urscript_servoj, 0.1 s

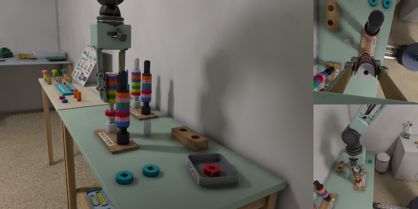R joints 2 48 94 0 37 -93, 864 -33 157, 0 0 -100, -100 -1 0, 44. Torso joints 157. Camera 559 -885 377, 48 83 -27, 87 -49 3
servoj([0.0392, 0.8450, 1.6481, -0.0024, 0.6526, -1.6176])
rq_move(191)
set_torso([0.157])

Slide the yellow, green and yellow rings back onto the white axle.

servoj([0.0391, 0.8581, 1.6543, -0.0028, 0.6286, -1.6170])
rq_move(205)
